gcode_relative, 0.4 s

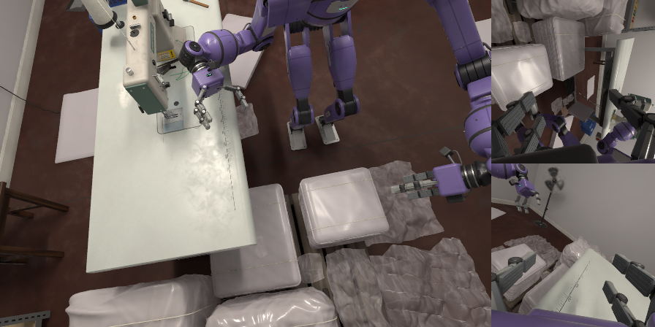R 317 -412 883, 90 35 -27, 42 -87 27, 128. L 621 58 767, -13 -77 -63, 15 -64 75, 128. Camera 805 -322 1642, -38 -7 -92, 15 98 -14

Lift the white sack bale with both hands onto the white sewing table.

T1 G91 G1 X28.9 Y23.6 Z-27.1 A-0.4 B2.5 C3.7 S128.0
T2 G91 G1 X12.3 Y3.9 Z-24.6 A5.1 B-10.9 C-11.5 S128.0
